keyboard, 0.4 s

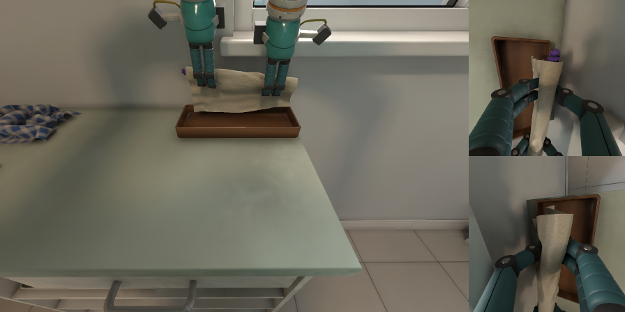R 82 154 412, 1 94 35, -1 35 -94, 0, tips 0 -7 144, 12 9 146, -12 8 145. L -58 133 418, 0 94 34, 1 -34 94, 14, tips 0 15 145, 12 -14 146, -12 -18 147. Base. Head 0 42. Camera 1049, 0 67 74, 100 0 0

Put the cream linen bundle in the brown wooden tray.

R> f6 w2 i1 L> f4 w3 i1 x13
